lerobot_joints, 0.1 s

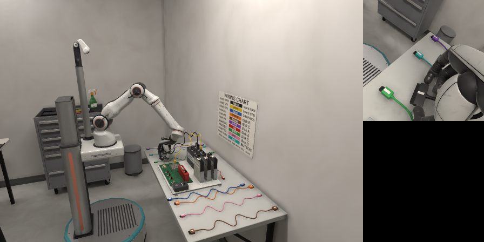R joints 22 44 99 -130 -81 67, 476 -90 10, -19 -4 -98, -20 98 0, 33, tips 21 28 162, 22 104 163, 9 62 105, -14 57 94, -30 55 84. Torso joints 535. Base. Camera 62 -1672 814, 33 90 -29, 94 -35 -1
{"j1.pos": 22.0, "j2.pos": 44.4, "j3.pos": 99.3, "j4.pos": -130.2, "j5.pos": -81.4, "j6.pos": 66.7, "grip.pos": 24, "thumb_x.pos": 21.5, "thumb_y.pos": 28.4, "thumb_z.pos": 162.1, "index_x.pos": 22.1, "index_y.pos": 104.4, "index_z.pos": 163.1, "middle_x.pos": 8.9, "middle_y.pos": 61.6, "middle_z.pos": 105.2, "ring_x.pos": -13.7, "ring_y.pos": 57.5, "ring_z.pos": 93.8, "little_x.pos": -29.9, "little_y.pos": 55.5, "little_z.pos": 84.4, "t1.pos": 535.0, "forward.pos": 0.0, "left.pos": 0.0, "turn_left.pos": 0.0}

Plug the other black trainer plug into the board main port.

{"j1.pos": 22.1, "j2.pos": 44.9, "j3.pos": 99.2, "j4.pos": -130.4, "j5.pos": -80.8, "j6.pos": 66.2, "grip.pos": 21, "thumb_x.pos": 23.1, "thumb_y.pos": 31.7, "thumb_z.pos": 155.0, "index_x.pos": 23.1, "index_y.pos": 100.4, "index_z.pos": 156.0, "middle_x.pos": 8.8, "middle_y.pos": 62.1, "middle_z.pos": 105.0, "ring_x.pos": -13.7, "ring_y.pos": 57.7, "ring_z.pos": 93.2, "little_x.pos": -29.6, "little_y.pos": 55.4, "little_z.pos": 84.4, "t1.pos": 535.1, "forward.pos": -0.2, "left.pos": 0.0, "turn_left.pos": 0.0}
